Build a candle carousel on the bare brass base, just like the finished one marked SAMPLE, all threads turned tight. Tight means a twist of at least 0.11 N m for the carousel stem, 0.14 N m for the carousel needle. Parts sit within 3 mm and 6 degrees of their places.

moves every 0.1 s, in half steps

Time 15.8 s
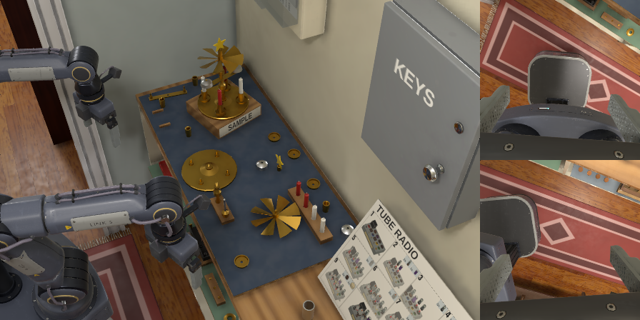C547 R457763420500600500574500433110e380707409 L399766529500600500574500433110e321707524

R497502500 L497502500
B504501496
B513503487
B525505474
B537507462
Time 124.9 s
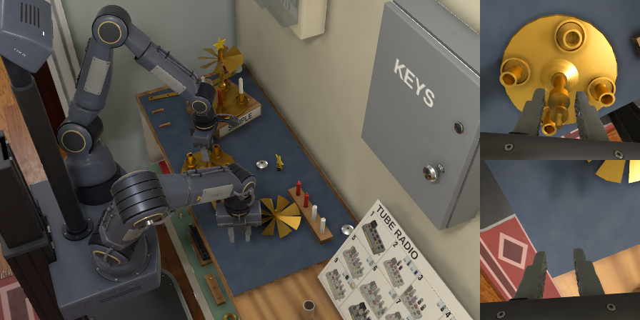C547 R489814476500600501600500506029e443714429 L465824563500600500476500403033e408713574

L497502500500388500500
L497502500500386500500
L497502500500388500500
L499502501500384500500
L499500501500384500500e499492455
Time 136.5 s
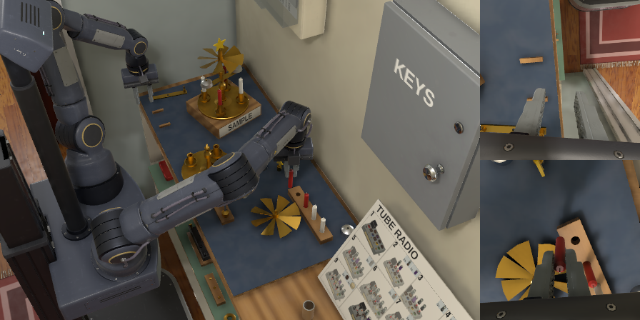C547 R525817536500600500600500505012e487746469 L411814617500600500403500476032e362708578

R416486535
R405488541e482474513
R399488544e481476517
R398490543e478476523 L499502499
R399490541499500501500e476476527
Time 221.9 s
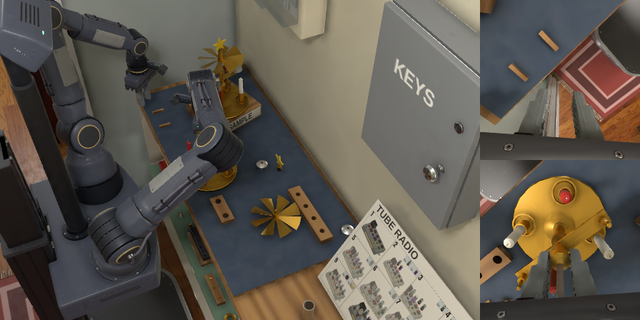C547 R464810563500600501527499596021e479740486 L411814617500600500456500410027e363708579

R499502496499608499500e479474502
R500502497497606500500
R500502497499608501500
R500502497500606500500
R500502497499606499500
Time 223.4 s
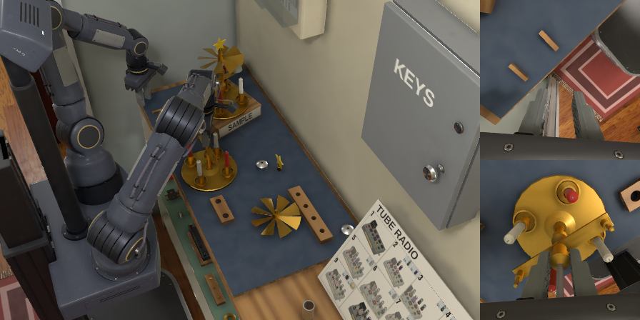C547 R464810563499600500491500400021e458722491 L411814617500600500456500410027e363708579

R501500496499606499500
R500500497500604500500
R497500497500580500500
R499502499500550500500
R499502499500524500500
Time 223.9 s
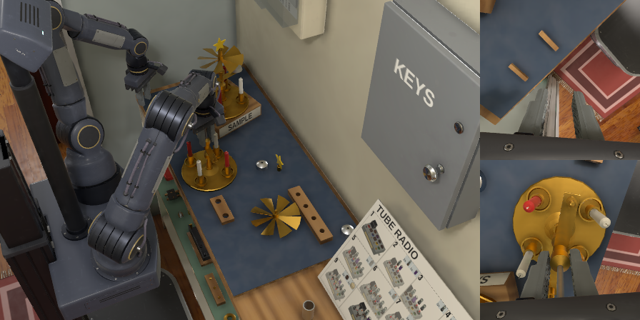C547 R464810563499600500422500437021e452719493 L411814617500600500456500410027e363708579

hold
hold
R499502499500502500534
hold
hold
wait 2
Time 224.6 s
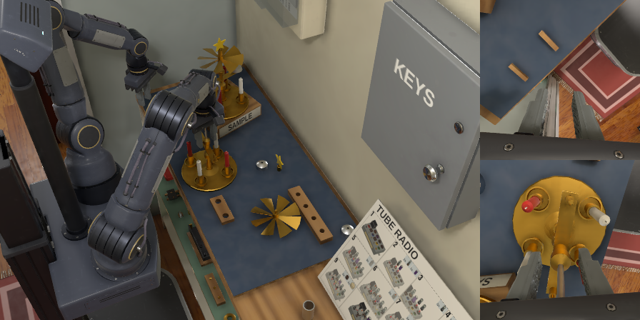C547 R464810563499600500421499439048e452720493 L411814617500600500456500410027e363708579

hold
R499498496
R499480496
R500460497
R500442497
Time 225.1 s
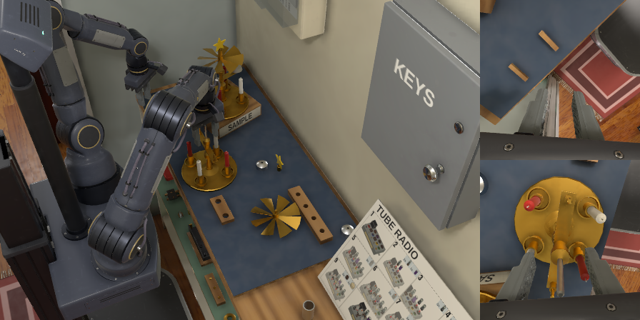C547 R464806563499600500421499439055e451718492 L411814617500600500456500410027e363708579

R499430499
R497432497500498500500
R500444497
R506466497500498500500
R513488498500496500500
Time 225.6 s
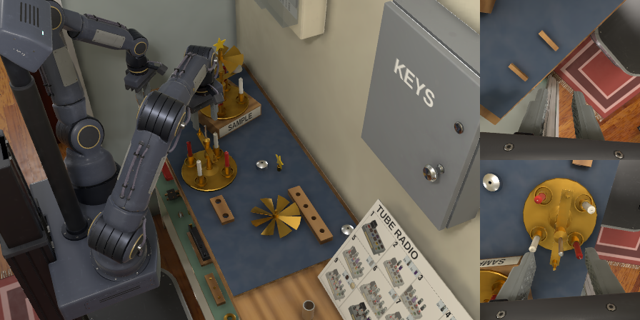C547 R465789563499600500422500438055e448716488 L411814617500600500456500410027e363708579

R528510499500496500500
R545530502500494500500
R559546505500492500500e536526515
R571556504501490499500e544532518
R578564503501488499500
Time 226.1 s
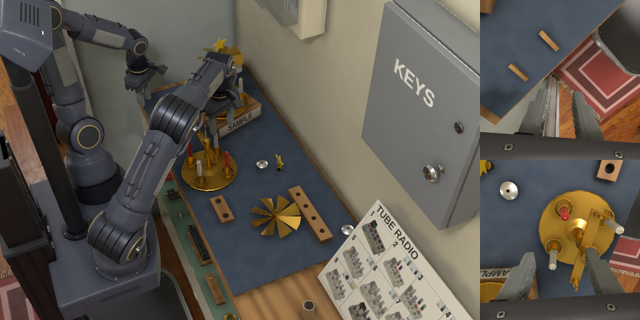C547 R476796564499600500425499433055e456721492 L411814617500600500456500410027e363708579

R579568504501488499500
R576572504500488500500
R574576504500488500500
R565578504501488499500
R552578503501488499500
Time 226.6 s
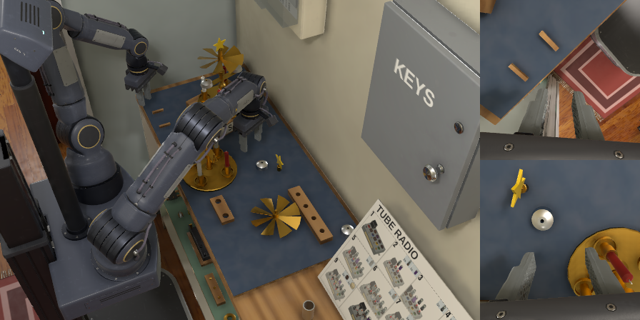C547 R500818566499600500435499424055e468735499 L411814617500600500456500410027e363708579

R538574501501490499500
R525566500501492499500
R514552500
R506540497
R501520499
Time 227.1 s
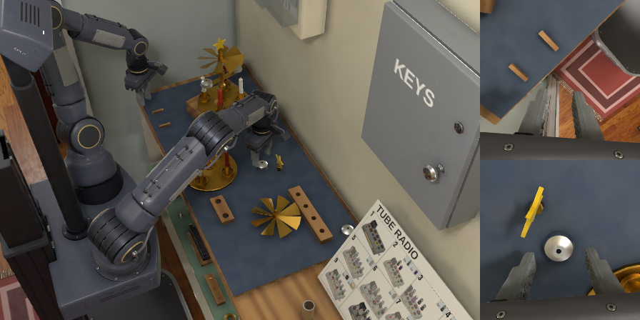C547 R506834567500600500439500420055e473745503 L411814617500600500456500410027e362708579

hold
R499502499
hold
R499504499500498500500
R500518497
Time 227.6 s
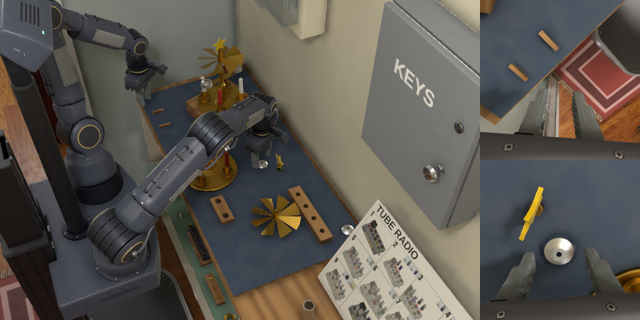C547 R506836567500600500440500420055e473746503 L411814617500600500456500410027e363708579

R500532497
R500534497
R499528499
R500516497
R500506497
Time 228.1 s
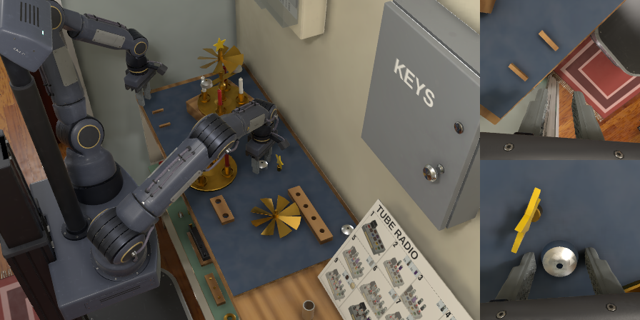C547 R506842567500600500440500420055e474749505 L411814617500600500456500410027e363708579

R500506497500498500500
hold
hold
R499502496500500500473
R499500496
hold
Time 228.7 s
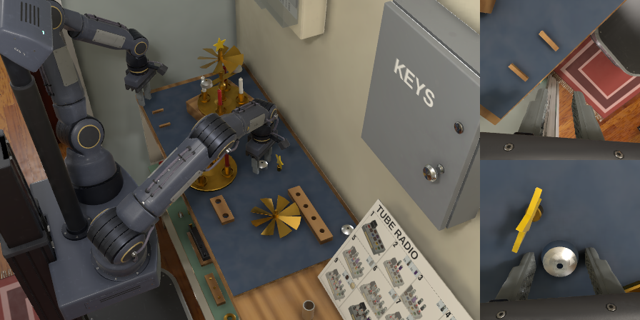C547 R506842567500600500441500419055e474749505 L411814617500600500456500410027e363708579

hold
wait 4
R499500499500500500510
R499500499500500500508
hold
R500500497
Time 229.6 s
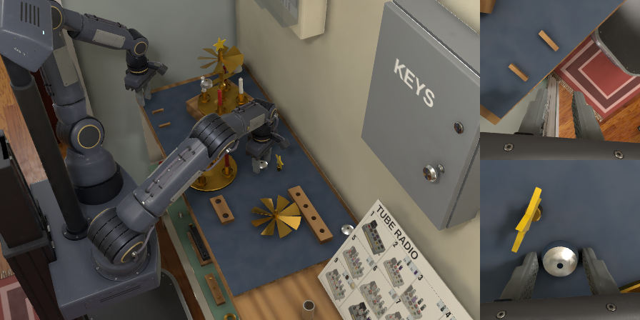C547 R506841567500600500441500419049e474749505 L411814617500600500456500410027e362708579

R500500497500492500500e507502490
R500500497500474500500e510504490
R500502497501462501500
R499502499501458501500
R499502499500468500500
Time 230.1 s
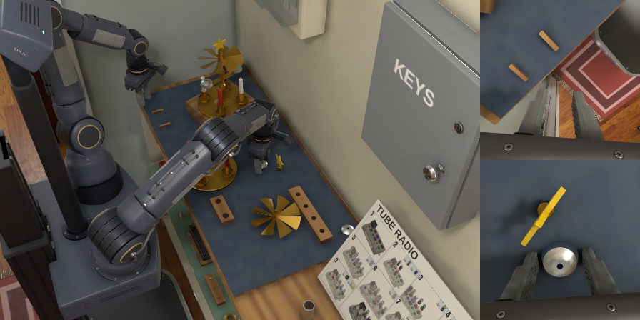C547 R507841567500600500462500407049e477750503 L411814617500600500456500410027e362708579

hold
hold
hold
R500500497501500499479
hold
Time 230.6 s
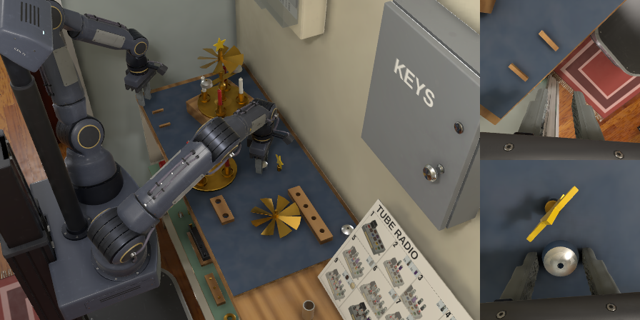C547 R506841567500600500468500405049e477750503 L411814617500600500456500410027e362708579

R500502497500500500500
hold
hold
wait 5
R497500497500500500507
hold
